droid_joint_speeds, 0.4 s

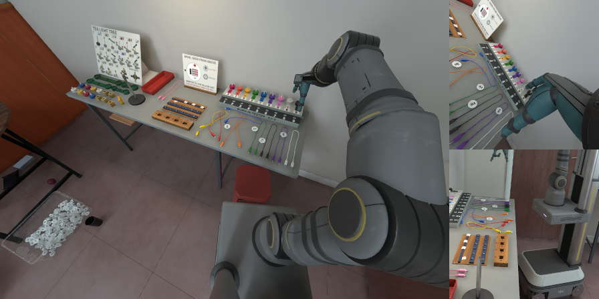R joints 0 -9 -9 98 5 54 -11, 463 -41 286, 0 0 -100, 100 0 0, 61, tips 13 -11 103, 13 89 104, 5 37 63. Torso joints 373. Base. Camera 10 165 612, 56 5 -83, 9 -100 0

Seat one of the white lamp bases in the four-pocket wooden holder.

[0.00, 0.00, 0.00, 0.01, 0.00, -0.01, 0.00, 0.25, 0.000, 0.000, 0.000, 0.000, 0.000, 0.000, 0.000, 0.000, 0.000, -0.089, 0.000, 0.000, 0.000]
